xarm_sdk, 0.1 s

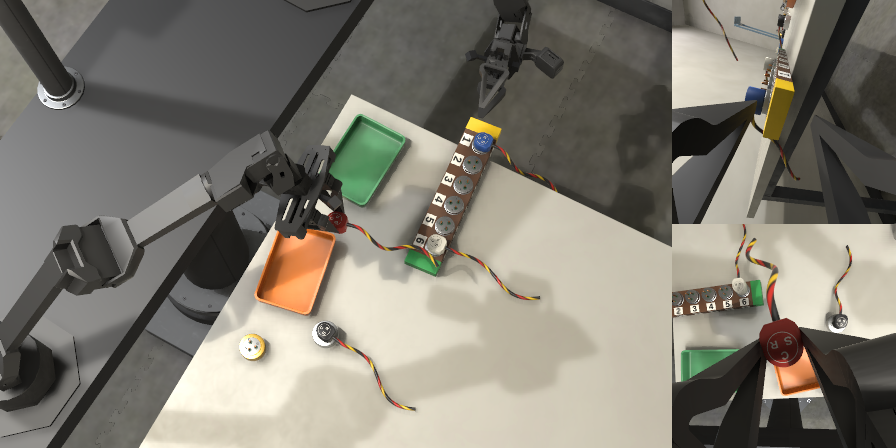R 424 -9 1043, 44 3 -90, 24 -97 8, 27. L 482 381 807, 23 -97 -5, -2 4 -100, 46. Camera 834 -439 2690, -23 24 -94, 84 54 -7
right.set_servo_cartesian([423.6, -9.1, 1042.6, 174.8, -25.5, 16.0])
right.set_gripper_position(354)
left.set_servo_cartesian([482.2, 381.3, 807.0, -92.6, -0.3, -166.5])
left.set_gripper_position(590)

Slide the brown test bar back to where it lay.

right.set_servo_cartesian([423.5, -9.1, 1042.6, 174.7, -25.5, 16.0])
right.set_gripper_position(221)
left.set_servo_cartesian([484.7, 387.3, 811.2, -99.2, 0.6, -167.8])
left.set_gripper_position(587)
